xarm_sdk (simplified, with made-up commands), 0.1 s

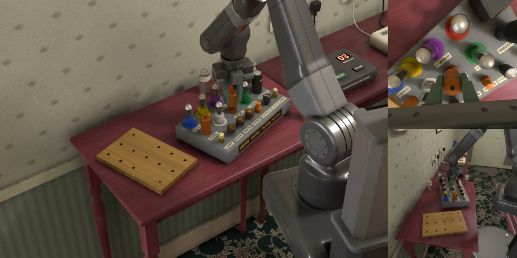R 495 95 894, 0 0 -100, 0 -100 0, 28. Camera -954 607 2025, 75 -20 -63, -28 -96 -3
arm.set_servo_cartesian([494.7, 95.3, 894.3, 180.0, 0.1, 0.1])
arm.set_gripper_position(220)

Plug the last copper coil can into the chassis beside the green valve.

arm.set_servo_cartesian([494.7, 95.7, 889.6, 180.0, 0.1, 0.1])
arm.set_gripper_position(149)
